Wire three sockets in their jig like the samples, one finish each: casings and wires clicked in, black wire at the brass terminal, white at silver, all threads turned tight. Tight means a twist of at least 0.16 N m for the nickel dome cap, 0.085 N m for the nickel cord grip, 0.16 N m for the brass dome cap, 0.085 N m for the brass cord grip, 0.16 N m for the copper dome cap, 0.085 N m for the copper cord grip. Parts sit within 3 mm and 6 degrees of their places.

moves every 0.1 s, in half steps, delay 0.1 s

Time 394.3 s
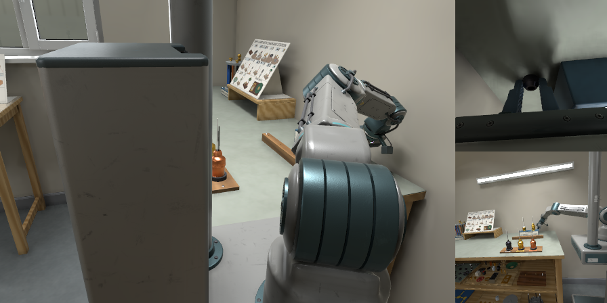C523 R615607491484587547405500468024e559532409

R505420482
R505424478500498500500e487454491
R499432454500494500500
R495442425500488500500
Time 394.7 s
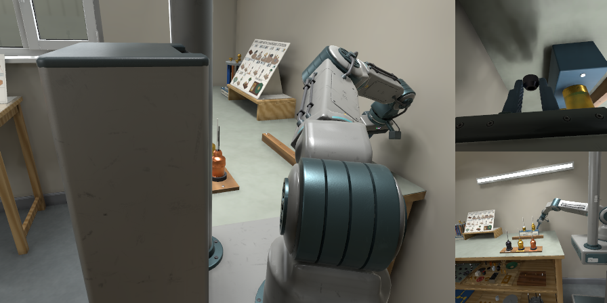C523 R616592487484586548405500468024e557523408

R490450395500484500500
R487456380498482499500e467422473
R486458374497480501500e469428470
R486458374497480501500e477434467
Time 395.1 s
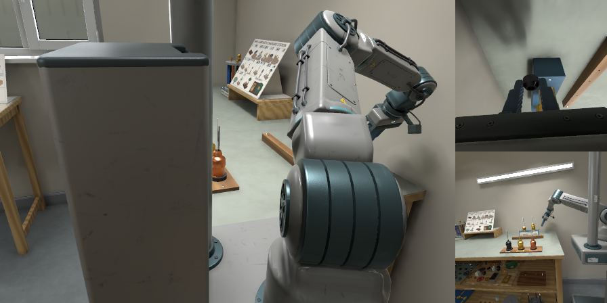C523 R614583469480586546409501459024e551507403

R486458373499478502500e484434462
R486460373500478500500e488436459
R486458373500480500500e491438457
R486458373497480501500e494440456
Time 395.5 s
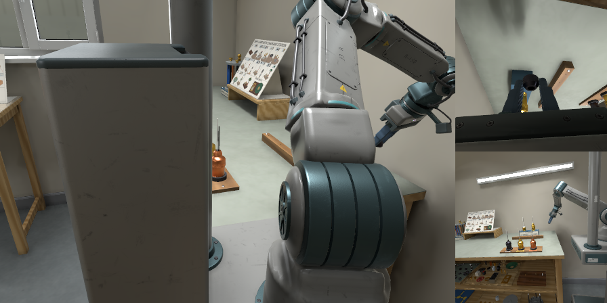C523 R610573441473586543416501445024e546493396

R488458374497480501500e498444453
R488458374498478499500e500446450
R488460374498478499500e501448448
R488458374500480500500e501450446
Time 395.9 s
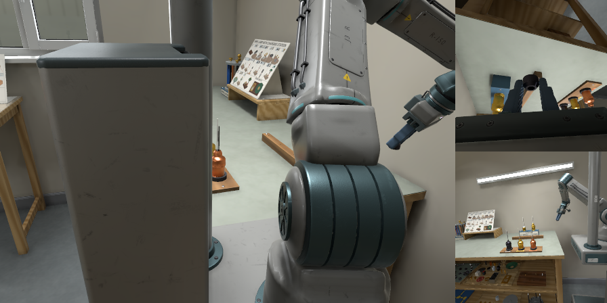C523 R607566419468586539423501436024e545481386

R489458372499480502500e503452443
R489458372497480501500e503454440
R489456372498478499500e502454437
R488458374498478499500e501456435
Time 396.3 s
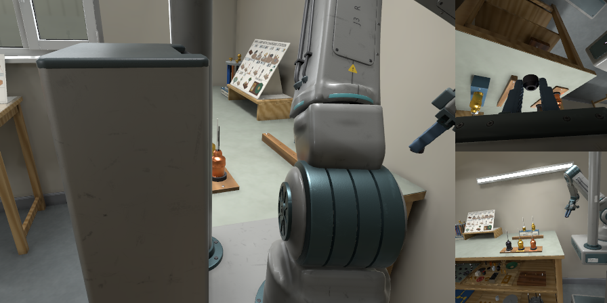C523 R603556391462586533434500425024e544471375

R488458374498480499500e502460433
R490458379497482501500e500464432
R491458402497484501500e497472442
R496460432498488499500e495480454
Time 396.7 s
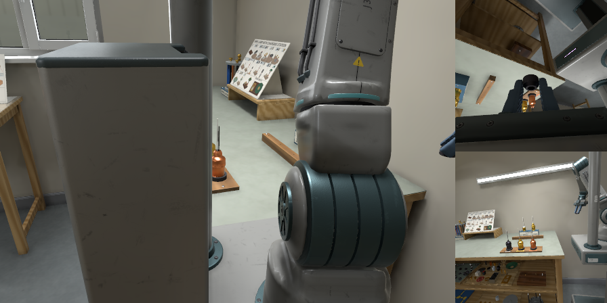C523 R600549369459586529443500418024e544462361

R498474465
hold
hold
hold
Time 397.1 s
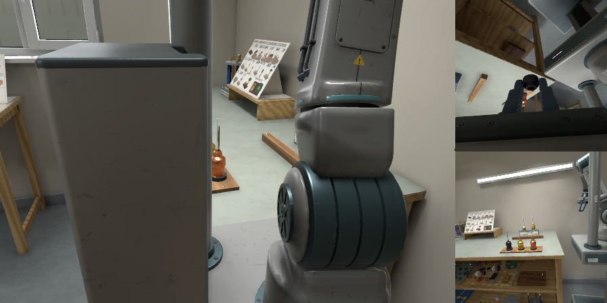C523 R599543360458587526448500415024e542459354

R501498498
hold
B498500496
B494500490
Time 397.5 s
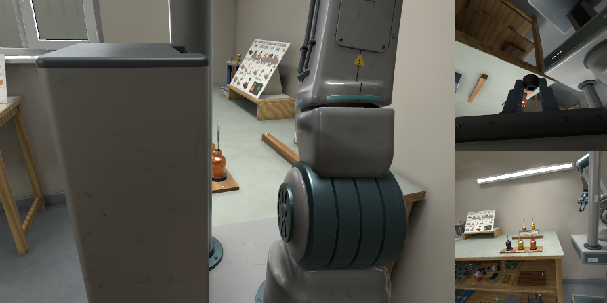C523 R599543360458587526448500415024e542459354

B488500481
R498500499 B483500474
B478501467
R501500498 B474501460
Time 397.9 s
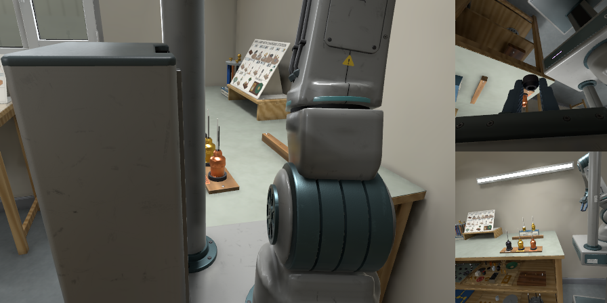C523 R596543354459587528443500418024e540459352

B469501453
B465502448
B461502441
B458502435
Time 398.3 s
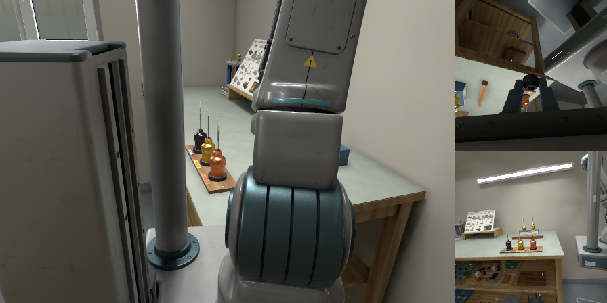C523 R589543340464587534432500427024e533460347

B455503431
B452503425
B449504420
R498500499 B446504418
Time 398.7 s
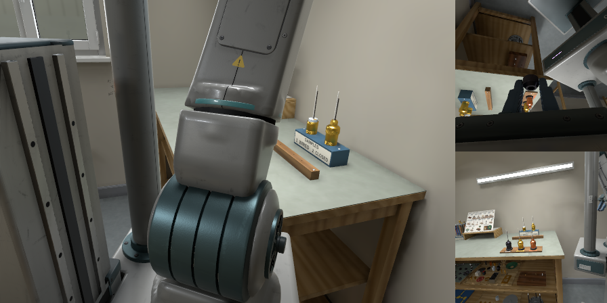C523 R574543323471587540419500442024e522460340

B444505415
B443505414
B443505412
B442505411
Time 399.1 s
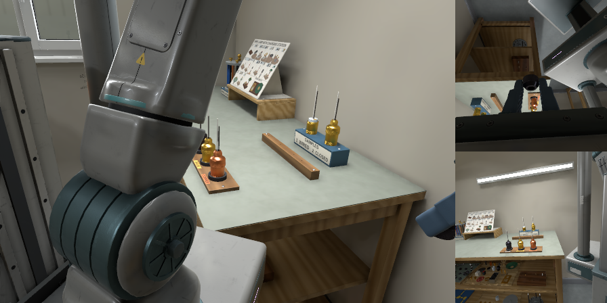C523 R551543306482587546407500463024e505459336

B441505411
B441505411
B443505412
B444505414
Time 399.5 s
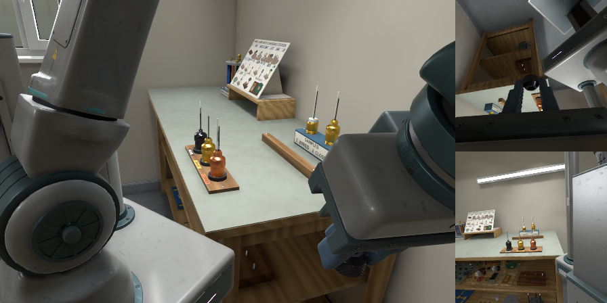C523 R524543295494587549401500488024e488459335

B446505416
B447505420
B450504424
B452504429
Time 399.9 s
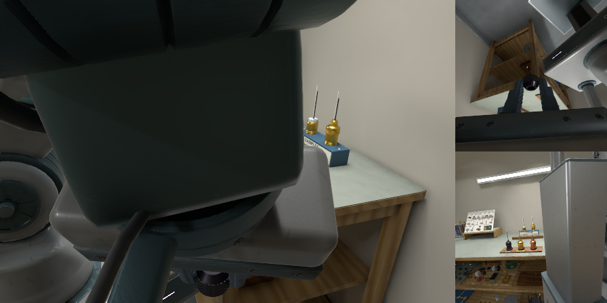C523 R497543291506587549401500512024e471459339

B455504433
B459503437
B463503445
R503500499 B467503452
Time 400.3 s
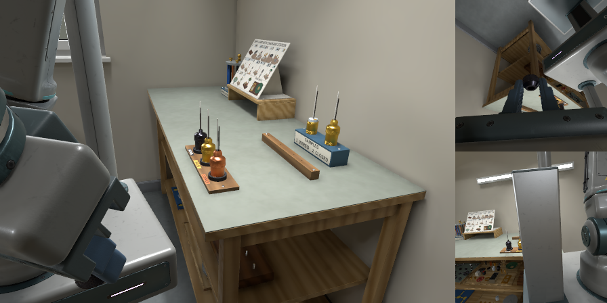C523 R475543292515587547405500531024e459459345

B471502457
B475502466
B480502474
R502500501 B485501480
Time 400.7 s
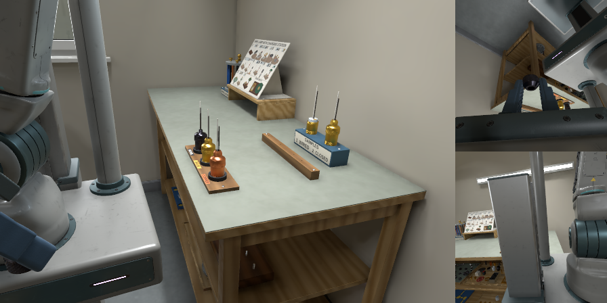C523 R462543296521587545410500543024e451459350

B490501488
B495501494
hold
hold
